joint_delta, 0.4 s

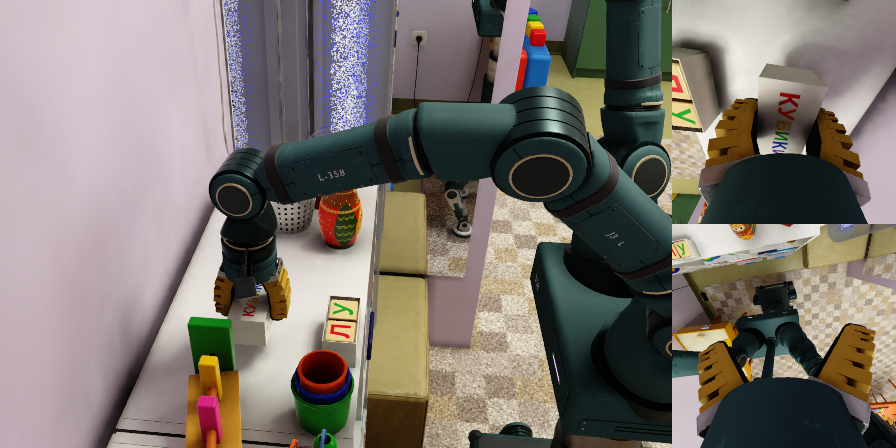R joints -23 4 13 74 -19 114 30, 369 -137 417, 0 0 -100, 0 -100 0, 87. L joints -9 39 -10 74 -15 68 98, 642 201 62, 1 0 -100, 100 0 1, 48. Torso joints 187. Camera 466 868 679, 8 -81 -58, -99 -10 1

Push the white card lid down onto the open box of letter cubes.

R500500500500500499499500 L485331512716475420533495
